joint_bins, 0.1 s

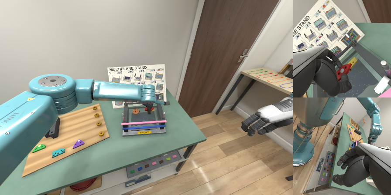R joints 83 82 -68 102 125 -87 -71, 383 -369 232, 0 0 -100, -3 100 0, 26, tips 16 26 125, 24 67 126, 6 68 126. L joints 97 12 -104 86 53 -73 92, 572 25 115, -1 -1 -100, -99 -13 1, 10, tips 18 -29 107, 18 -64 108, 6 -45 62. Torso joints 310. Base. Head 4 39. Camera 153 6 556, 77 6 -63, 7 -100 0

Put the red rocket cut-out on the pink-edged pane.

128 128 128 128 128 128 128 70 128 128 128 128 128 128 128 128 128 128 129 128 129 126 129 129 0 128 128 128 128 128 128 128 128 128 128 128 128 128 128 128
